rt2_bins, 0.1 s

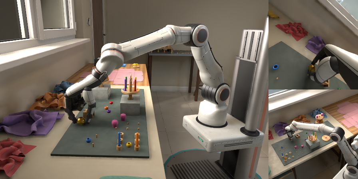R 775 133 36, 0 0 -100, 96 -27 0, 15, tips 22 40 177, 22 91 178, 9 61 101, -14 57 90, -30 56 80. Base. Camera 745 937 410, -23 -93 -30, -97 23 1

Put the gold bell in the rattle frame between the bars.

0 128 128 128 128 128 128 255 128 128 128 128 128 128 128 128 128 128 128 127 128 128 128 128 128 128
